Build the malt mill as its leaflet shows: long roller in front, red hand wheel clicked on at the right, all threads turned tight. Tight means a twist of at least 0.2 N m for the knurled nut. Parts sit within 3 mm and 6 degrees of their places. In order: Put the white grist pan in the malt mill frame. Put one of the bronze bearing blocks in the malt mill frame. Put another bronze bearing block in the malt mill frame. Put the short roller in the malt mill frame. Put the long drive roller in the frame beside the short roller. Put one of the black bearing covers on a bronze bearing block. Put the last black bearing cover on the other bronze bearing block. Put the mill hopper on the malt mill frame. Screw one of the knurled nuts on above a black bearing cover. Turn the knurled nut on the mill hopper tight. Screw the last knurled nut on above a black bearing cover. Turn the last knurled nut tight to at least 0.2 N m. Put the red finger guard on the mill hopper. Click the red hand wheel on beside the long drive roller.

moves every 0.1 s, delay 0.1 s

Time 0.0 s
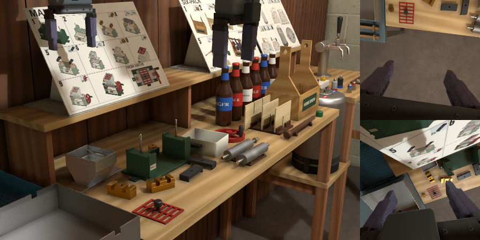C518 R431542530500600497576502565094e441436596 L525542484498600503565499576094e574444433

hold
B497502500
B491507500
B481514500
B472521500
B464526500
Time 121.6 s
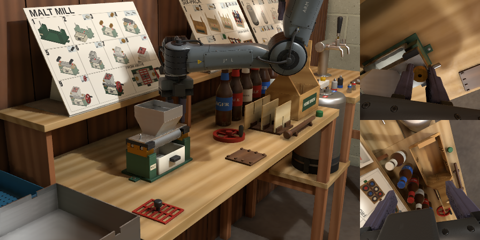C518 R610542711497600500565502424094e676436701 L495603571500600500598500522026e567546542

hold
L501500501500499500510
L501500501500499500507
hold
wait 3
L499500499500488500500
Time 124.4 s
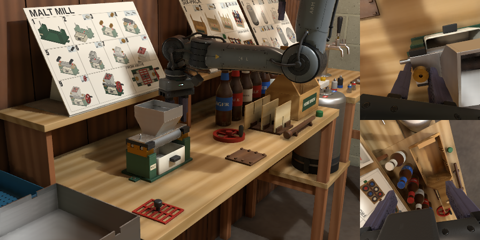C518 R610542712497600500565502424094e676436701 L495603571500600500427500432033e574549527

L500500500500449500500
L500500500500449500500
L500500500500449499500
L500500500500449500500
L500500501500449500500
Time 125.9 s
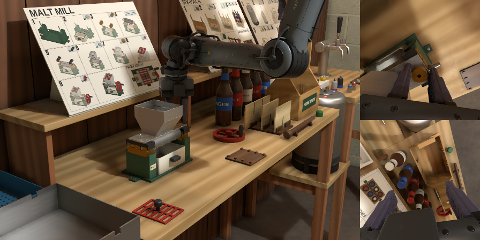C518 R610542712497600500565502424094e676436701 L495603571500600500597500523033e562547527

L500500501500501500467
hold
L500500500
hold
L501500500500500499500
hold
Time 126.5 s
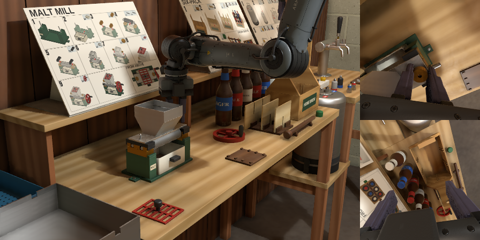C518 R610542711497600500565502424094e676436701 L494603571500600500598500522026e562547528

L501500500500504500500
L501500500500522500500
L501500500500542500500
L501500500500551500500
L501500500500553500500
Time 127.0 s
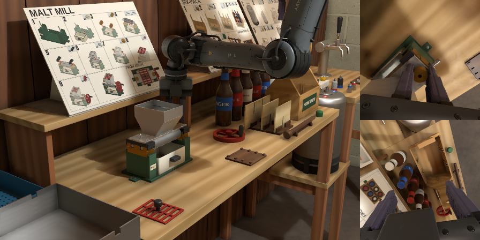C518 R610542711497600500565502424094e676436701 L495603571500600500598500480026e566548527

L501500500500553500500
L501500500500553500500
L501500500500553500500
L501500500500552500500
L501500500500552500500
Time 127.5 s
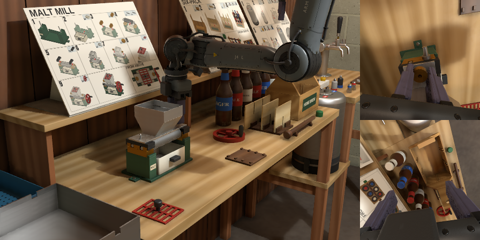C518 R610542711497600500565502424094e676436701 L495603571500600500535500406026e572549527

L500500500500553500500
L500500500500552500500
L500500501500552500500
L500500501500552500500
L500500501500553500500
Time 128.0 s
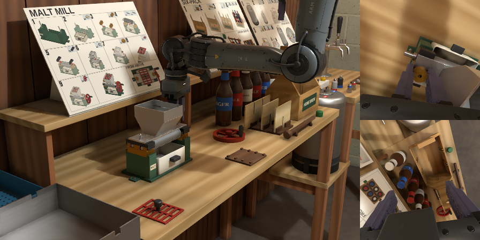C518 R610542711497600500565502424094e676436701 L495603571500600500440500420026e575549528

L500500501500553500500
L500500501500552500500
L500500501500552500500
L500500501500552500500
L501500501500552500500
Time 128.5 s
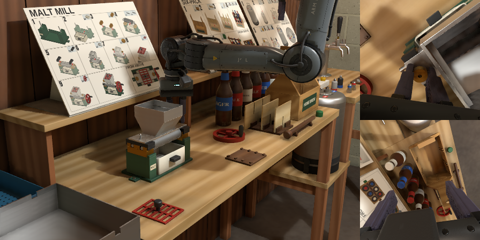C518 R610542711497600500565502424094e676436701 L495603570500600500400500508026e575549531

L501500501500553500500
L501500502500553500500
L501500501500552500500
L501500501501552500500
L501500501500553500500
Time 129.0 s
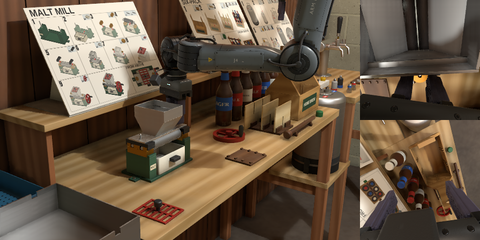C518 R610542711497600500565502424094e676436701 L494603571499600500453500588026e572548535

L501500501500553500500
L501500501500552499500
L501500501500552499500
L501500501500552499500e495498507
L501500501500552500500
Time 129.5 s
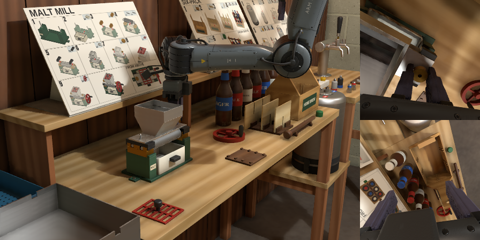C518 R610542711497600500565502424094e676436701 L494603571500600500549500587026e569547539

L501500501500549500500e497499504
L501500501500531500500
hold
hold
hold
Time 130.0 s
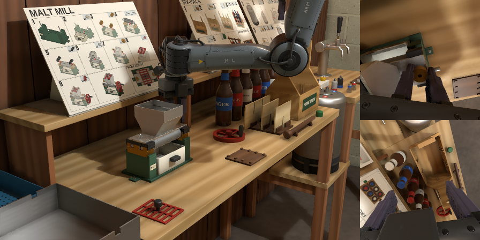C518 R610542711497600500565502424094e676436701 L494603571500600500589500546026e568547541

L501500501500499500510
L501500501500499500507
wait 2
L500500500
hold
L499500499500488500500
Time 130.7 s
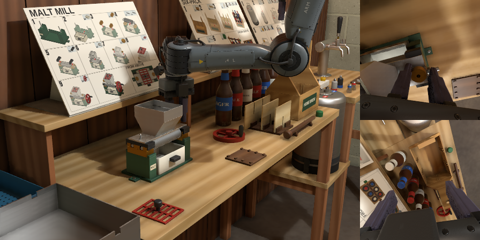C518 R610542712497600500565502424094e676436701 L495603571500600500589500546033e568547541

L500500500500467500500
L500500500500453500500
L500500499500449500500
L500500499500449500500
L500500499500449500500
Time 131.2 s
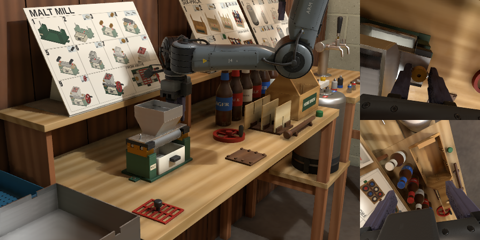C518 R610542711497600500565502424094e676436701 L495603571500600500536500593033e571548537

L500500500500449500500
L500500500500449500500
L500500499500449500500
L500500499500449500500
L500500500499449500500
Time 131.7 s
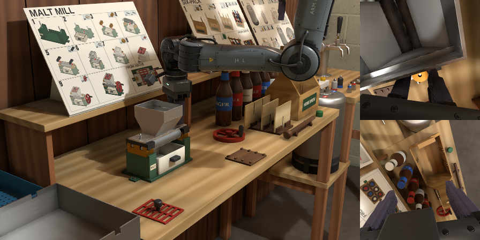C518 R610542711497600500565502424094e676436701 L495603571500600501443500582033e575549533

L501500500499449500500
L501500500500449501500
L501500500500449501500
L500500500500449500500
L499499500500449500500
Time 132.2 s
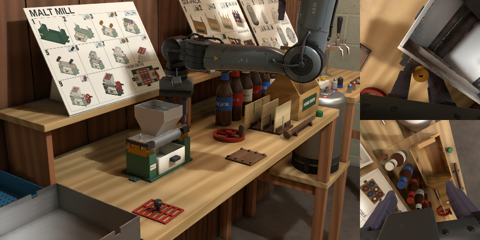C518 R610542711497600500565502424094e676436701 L495603571500600500400500498033e575549529

L500500500500449500500
L501500500500449500500
L500500501500449500500
L500500501500449500500
L500500501500449500500
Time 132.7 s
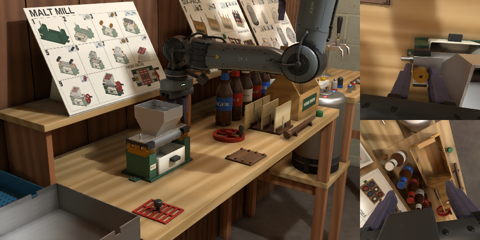C518 R610542711497600500565502424094e676436701 L495603571500600500446500416033e573549527

L500500500500449500500
L500500500500449500500
L500500500500449500500
L500500501500449499500e486498501
L500500501500449499500
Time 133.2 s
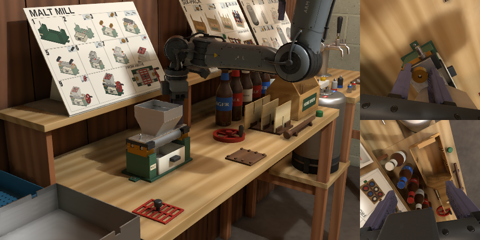C518 R610542711497600500565502424094e676436701 L495603571500600500540500408033e568548527

L499500500500449500500
L500500500500449500500
L500500500500448500500
L499500500499449500500e491497501
L499500500499449500500e496498500
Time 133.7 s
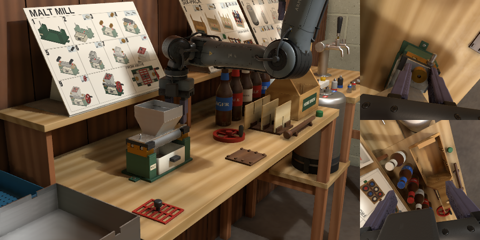C518 R610542712497600500565502424094e676436701 L495603571500600500599500483033e563547528

L500500500500449500500e500500500
L500500500500461500500
L500500500500481500500
hold
hold
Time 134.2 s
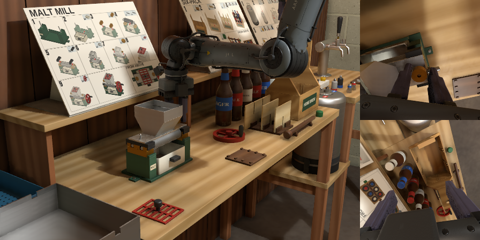C518 R610542712497600500565502424094e676436701 L495603571500600500588500547033e562547528

L500500500500500500467
hold
hold
hold
hold
hold
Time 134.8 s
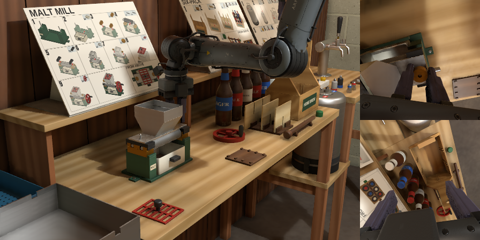C518 R610542711497600500565502424094e676436701 L494603571500600500588500547026e562547528

L501500501500504500500
L501500501500523500500
L501500501500543499500
L501500501500551499500
L501500500501553500500
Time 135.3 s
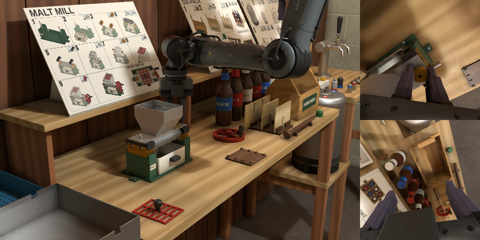C518 R610542711497600500565502424094e676436701 L495603571500600499600500495026e565548527

L501500500501553500500
L501500500500552500500
L501500500500552500500
L500500500500553500500
L500500500500553500500
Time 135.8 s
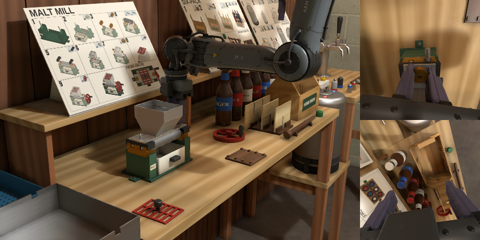C518 R610542711497600500565502424094e676436701 L495603571500600500549499413024e571549527

L500500500500553500500
L500500500500552500500
L500500500500552500500
L500500501500553500500
L500500501500553500500
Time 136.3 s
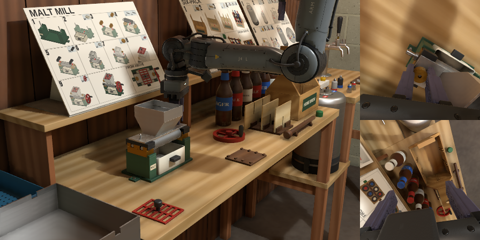C518 R610542711497600500565502424094e676436701 L495603571500600499452499412024e575549528

L500500501500553500500
L500500501500552500500
L500500502500552500500
L500500502500553500500
L500500502500553500500
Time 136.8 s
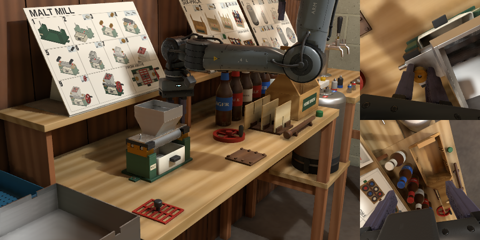C518 R610542711497600500565502424094e676436701 L495603570499600500400499493024e575549530

L500500502500553499500
L501500502500553499500
L501500502500553500500
L501500502500552500500
L501500502500552499500
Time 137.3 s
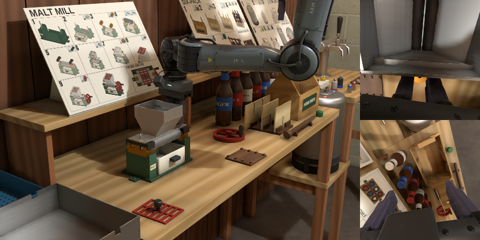C518 R610542711497600500565502424094e676436701 L494603570499600500441499581024e573548534

L502500502500553499500
L502500502500553500500
L502500501500553500500
L502500501500549500500e495498507
L502500501500530499500
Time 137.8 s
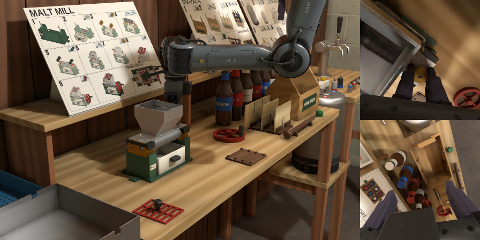C518 R610542712497600500565502424094e676436701 L494603571500600501535500594024e568547539

L502500500499511499500
hold
L502500500
L502500500500501500500
L502500500500510500500e503501499
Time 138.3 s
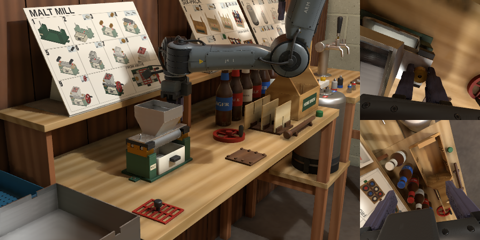C518 R610542711497600500565502424094e676436701 L494603571499600501544500590024e568547539

L502500500500519499500
L502500500500514499500
hold
hold
L502500500499501499510
L502500500499501500509
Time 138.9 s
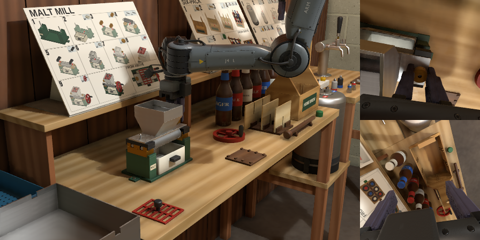C518 R610542712497600500565502424094e676436701 L494603571500600501559500581024e568547539

hold
hold
L500500500500500499500
hold
hold
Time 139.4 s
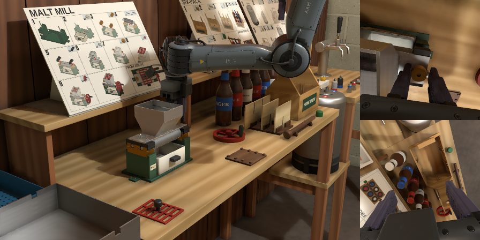C518 R610542712497600500565502424094e676436701 L495603571500600500560500580033e568547540

hold
L500494500500478500500
L500487500500457500500
L501482500500452500500
L500476500500456500500
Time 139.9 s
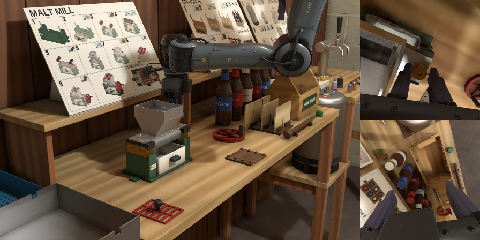C518 R610542712497600500565502424094e676436701 L495599571500600500523499597033e572547542

L499464496499462500500e512498512
L498455490499466500509e510498509
L496459478500467500500e505500499
L494469466500468500500e500502494
L492485455499468500500
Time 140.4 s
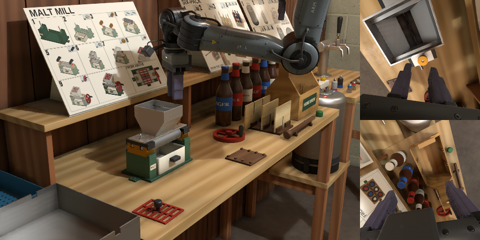C518 R610542712497600500565502424094e676436701 L493579564500600501454499589033e576547545

L490500451499468500500
L489511450499468500500
L489516451500468500500
L490519453500468500500
L490522454499468500500
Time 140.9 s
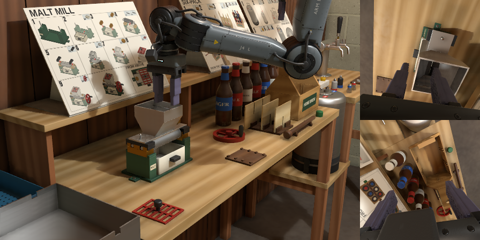C518 R610542711497600500565502424094e676436701 L487582538500600501411500545042e574548536

L489523454499468500500
L489524454500468500500
L490524455500468501500
L490525455499468501500
L489525456499468500500
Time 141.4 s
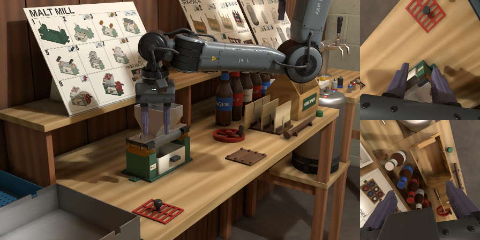C518 R610542712497600500565502424094e676436701 L481596513500600501401500485042e570549525

L488525456500468500500
L488526456500468500500
L489527457499468500500
L489526457499469501500
L489525459499471501500
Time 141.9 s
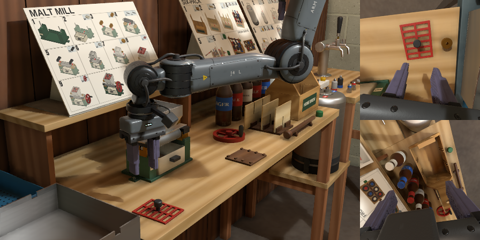C518 R610542711497600500565502424094e676436701 L475610488500600500428501430042e559546517

L490522465500480500500
L492518474500491500500
L496510486
hold
hold
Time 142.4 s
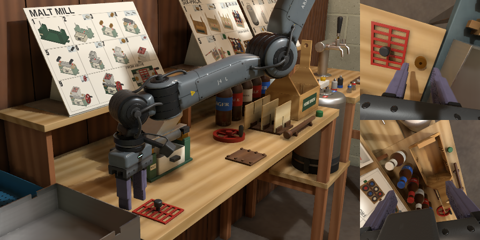C518 R610542711497600500565502424094e676436701 L471619474500600501448501415042e550542512

hold
L500512500
L499524500499500500500
L500527500
L500524500
